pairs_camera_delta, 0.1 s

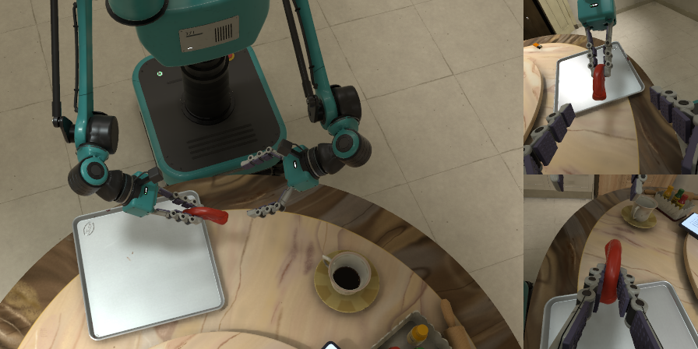R -152 86 1494, 79 32 52, -7 89 -45, 18. L -30 33 1466, -83 34 43, -13 -88 45, 108. Camera 1501, 2 -46 -89

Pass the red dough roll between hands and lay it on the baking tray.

R: position x=-39 y=+23 z=-5 rotation rx=+0.2 ry=+2.9 rz=+10.9 grip=-1 | L: position x=+27 y=-11 z=-15 rotation rx=-0.1 ry=-0.1 rz=+0.1 grip=+8
